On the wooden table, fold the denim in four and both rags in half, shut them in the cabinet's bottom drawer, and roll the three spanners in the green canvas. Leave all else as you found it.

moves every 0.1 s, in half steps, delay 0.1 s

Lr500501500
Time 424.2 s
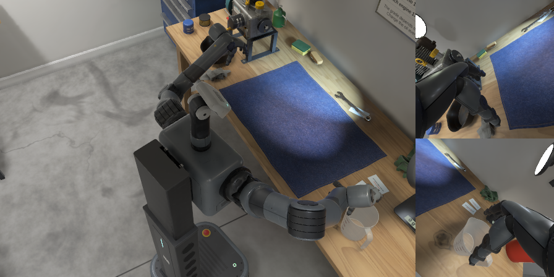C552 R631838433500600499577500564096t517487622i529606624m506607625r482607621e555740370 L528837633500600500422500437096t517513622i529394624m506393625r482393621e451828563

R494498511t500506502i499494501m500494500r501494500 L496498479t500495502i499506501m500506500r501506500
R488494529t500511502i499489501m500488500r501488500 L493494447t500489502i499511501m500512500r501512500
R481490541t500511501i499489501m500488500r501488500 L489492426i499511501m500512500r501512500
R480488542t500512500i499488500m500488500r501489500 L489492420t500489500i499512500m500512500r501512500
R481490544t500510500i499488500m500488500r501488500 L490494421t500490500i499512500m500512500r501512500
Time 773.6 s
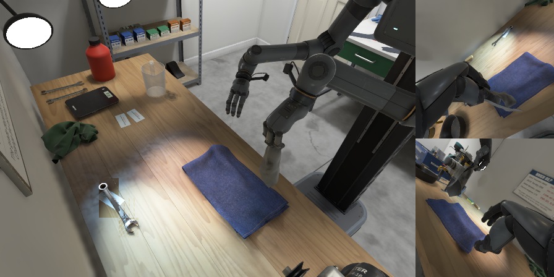C546 R533669450483587453471450419049t517514624i527580625m506581625r484580621e630624510 L552635380518598513580478556000t516451619i524443625m506443624r487449621e649596359

L497504497513500482500
L497506497513500482500
L497506497512500483500
L499506499512500483500
L499506499512500483500
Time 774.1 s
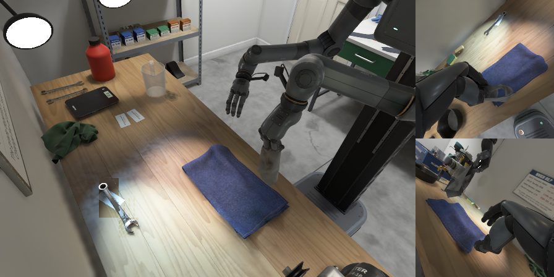C546 R533669450483587453471450419049t517514624i527580625m506581625r484580621e630624510 L552636380534591524574458552000t516451619i524443625m506443624r487449621e643590361

L497506497513500482500i498522490
L497506497512500481500
L496506498511500482500
L497506500512500483500
L499506499512500483500
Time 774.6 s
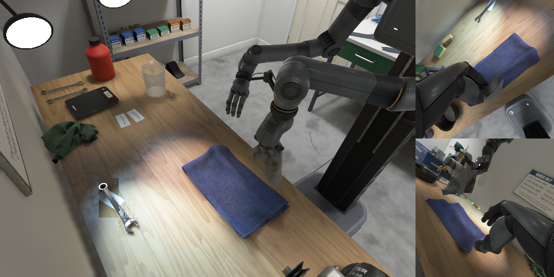C546 R533669450483587453471450419049t517514624i527580625m506581625r484580621e630624510 L551638380549580534565440546000t516451619i524443625m506443624r487449621e635583368

hold
L500500500501500499500
hold
hold
hold
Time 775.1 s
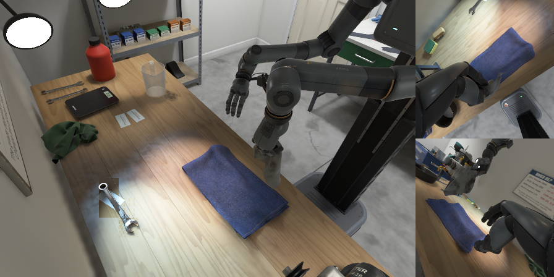C546 R533669450483587453471450419049t517514624i527580625m506581625r484580621e630624510 L551639380555574538561433543000t516451619i524443625m506443625r487449621e631578373

hold
L500500500
hold
hold
hold
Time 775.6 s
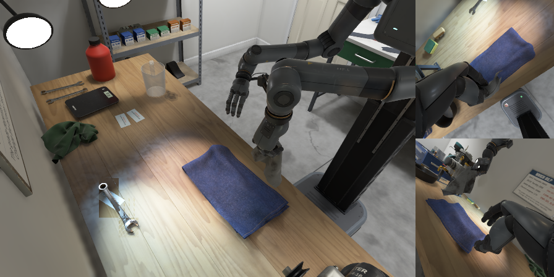C546 R533669450483587453471450419049t517514624i527580625m506581625r484580621e630624510 L551639380555574538561433543000t516451619i524443625m506443625r487449621e631578373

hold
hold
hold
hold
hold
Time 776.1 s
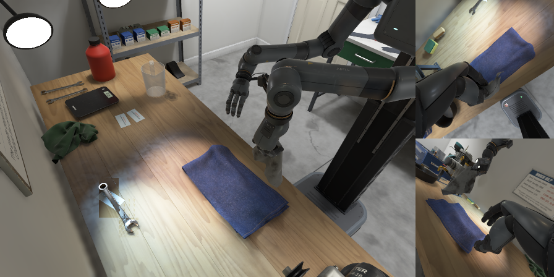C546 R533669450483587453471450419049t517514624i527580625m506581625r484580621e630624510 L551639380555574538561433543000t516451619i524443625m506443625r487449621e631578373

hold
hold
hold
hold
hold
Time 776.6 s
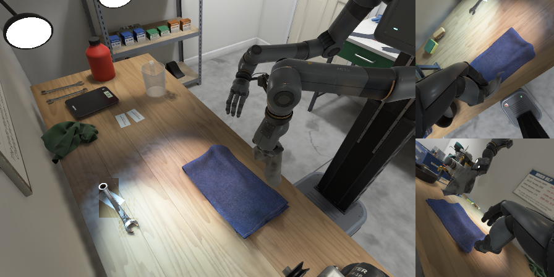C546 R533669450483587453471450419049t517514624i527580625m506581625r484580621e630624510 L551639380555574538561433543000t516451619i524443625m506443625r487449621e631578373

hold
hold
hold
hold
hold
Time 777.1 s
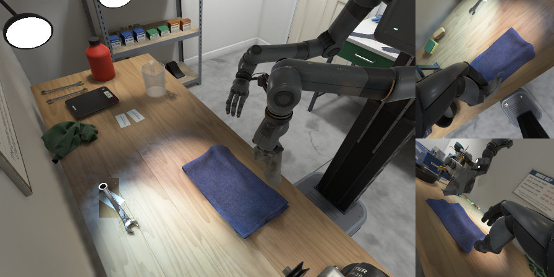C546 R533669450483587453471450419049t517514624i527580625m506581625r484580621e630624510 L551639380555574538561433543000t516451619i524443625m506443625r487449621e631578373

hold
hold
hold
hold
hold
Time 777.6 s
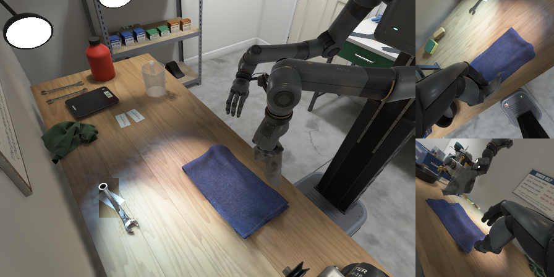C546 R533669450483587453471450419049t517514624i527580625m506581625r484580621e630624510 L551639380555574538561433543000t516451619i524443625m506443625r487449621e631578373

hold
hold
hold
hold
hold
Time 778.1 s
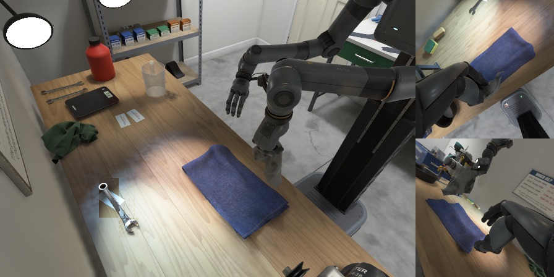C546 R533669450483587453471450419049t517514624i527580625m506581625r484580621e630624510 L551639380555574538561433543000t516451619i524443625m506443625r487449621e631578373

R498496489499500490500t500501500i500499500m500499500r500499500
R495494477496500479500t500505500i500495500m500493500r500495500
R494494473495500474500m500490500
R494496476497500476500t500505500i499494500m500495500r500495500
R495494474497500476500t500504500i499494500m500495500r500494500
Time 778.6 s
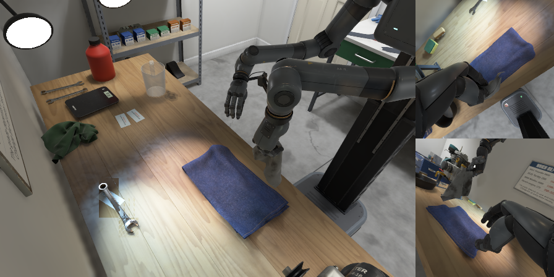C546 R533668445496587450463453420040t517518624i526575625m506573625r485576621e626624508 L551639380555574538561433543000t516451619i524443625m506443625r487449621e631578373

R495492474497500476500t500504500
R495494474495500474500t500504500r500496500
R494494473495500474500i500497500
R494494473497500476500t500507499i500495499m500497500
R495496474497500476500t500501500i500500499m500499500
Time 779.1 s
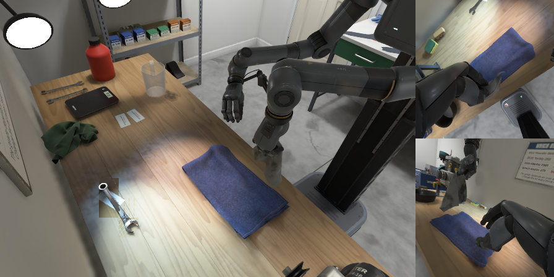C546 R532667438516583447452460422030t517523624i526569625m506570625r485570621e618623505 L551639380555574538561433543000t516451619i524443625m506443625r487449621e631578373

R495496474497500476500i500502500m500501500
R494494473495500474500m500502500
R494494473495500474500m500501500
R495496474497500476500
R495496474497500476500
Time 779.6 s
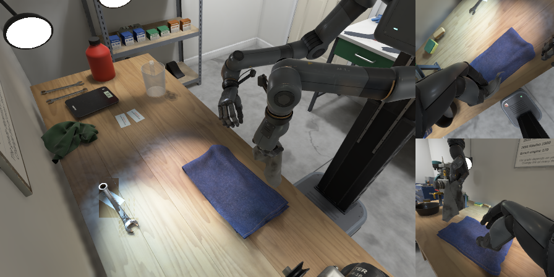C546 R531665431535575444444469423030t517524624i526570625m506570625r485570621e610621500 L551639380555574538561433543000t516451619i524443625m506443625r487449621e631578373

R495496474497500476500
R495496474495500477500
R497496473495502477500
R501496472492504477500
R504498472491506478500
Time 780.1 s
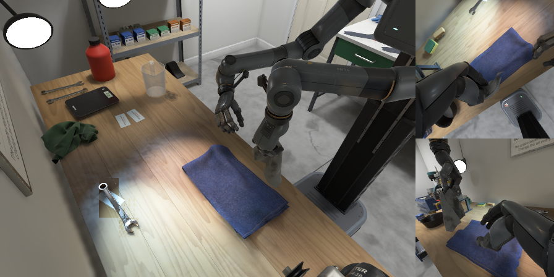C546 R530664422551561439436480426030t517524624i526570625m506570625r485570621e602618493 L551639380555574538561433543000t516451619i524443625m506443625r487449621e631578373

R504500472489506480500
R505502470488506478500
R505502470488508478500
R505502470488508478500
R505500470489506480500
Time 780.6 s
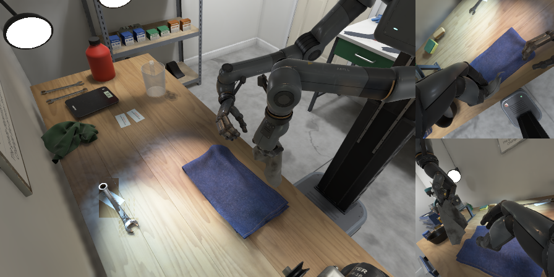C546 R531664415557544431429485432030t517524624i526570625m506570625r485570621e600618488 L551639380555574538561433543000t516451619i524443625m506443625r487449621e631578373

R507500472489506480500
R505500470489508480500
R505502470488508478500
R507502472488506478500
R507502472488506478500
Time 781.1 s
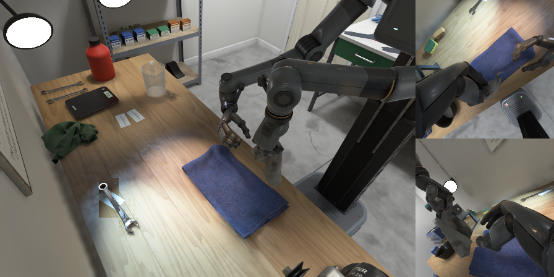C546 R533664407559525423422493438030t517524624i526570625m506570625r485570621e600618482 L551639380555574538561433543000t516451619i524443625m506443625r487449621e631578373

R505502470489508480500
R505500473491508481500
R505500482493504487500
hold
hold
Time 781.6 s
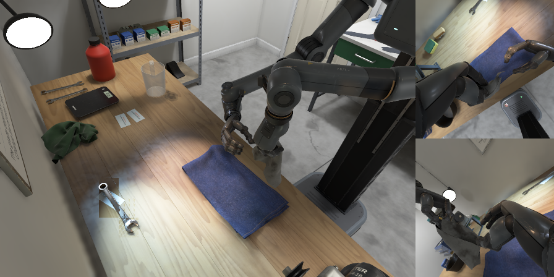C546 R534663400557508419418500442030t517524624i526570625m506570625r485570621e599617477 L551639379555574538561433543000t516451619i524443625m506443625r487449621e631578373

hold
R509500492
R515500481
R519500477
R519500477
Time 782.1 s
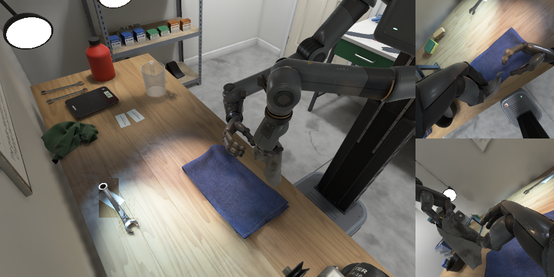C546 R536664398557509419418500442030t517524624i526570625m506570625r485570621e600617476 L551639380555574538561433543000t516451619i524443625m506443625r487449621e631578373

R519502477
R518502475
R519502477
R518500478501500501500
R512500486
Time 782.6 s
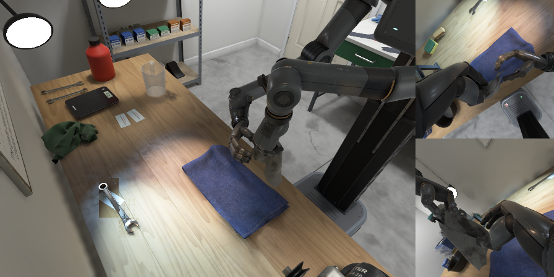C546 R541664391557509419418500442030t517524624i526570625m506570625r485570621e605619474 L551639380555574538561433543000t516451619i524443625m506443625r487449621e631578373

hold
hold
hold
hold
hold
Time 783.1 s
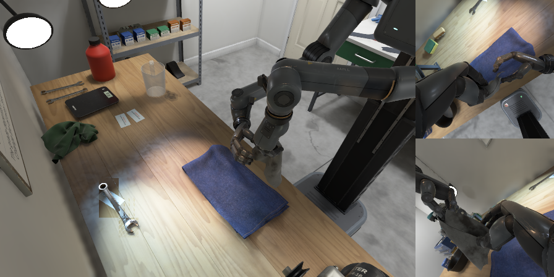C546 R542664390557509419418500442030t517524624i526570625m506570625r485570621e606620474 L551639380555574538561433543000t516451619i524443625m506443625r487449621e631578373

hold
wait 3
R497500503499500499500t500504500i500496500m500496500r500496500
R496498504t500505500i499494500m500495500r501494500
Rt500505500m500495500
R499500501t500504500i499494500m500495500r501494500
